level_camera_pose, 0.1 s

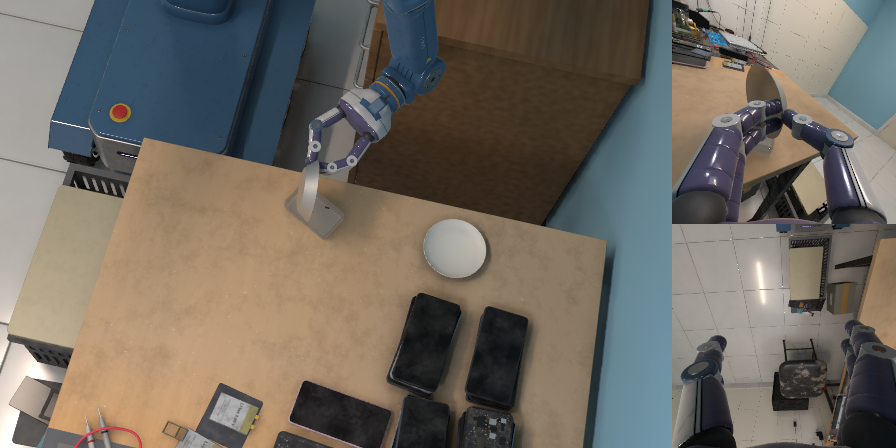R -583 1171 710, 0 100 0, 98 0 -21, 126, tips 0 -75 146, 12 74 147, -12 74 147. L 57 1448 719, -70 11 -70, -70 -28 66, 0, tips 0 5 143, 12 -9 146, -12 -9 146. Camera 1535, 6 92 39, 100 -6 0
R354793428500600500598500479126t500500500i500500500m500500500 L514862430430511430430472566000t500500500i500500500m500500500

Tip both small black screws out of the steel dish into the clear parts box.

L515862430429509430431471566000t500474483i500526486m500527485
